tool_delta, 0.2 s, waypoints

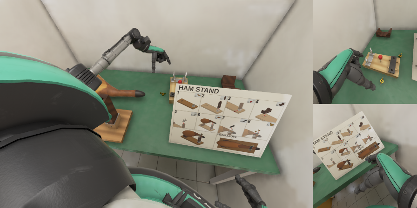R 229 502 24, -54 45 71, 79 -1 61, 96, tips 15 -12 123, 21 106 124, 4 106 125, -13 107 122, -28 104 102. L 20 412 609, 25 94 -25, -81 6 -59, 73, tips 15 13 123, 15 -106 123, 6 -44 74, -10 -40 66, -22 -39 60. Base. Head 37 49. Camera 599, -2 78 63, 100 3 0

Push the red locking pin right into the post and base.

R500500500 L502498502500499500497t500495501i500505501m500500500r500500500l500500500 B500500500
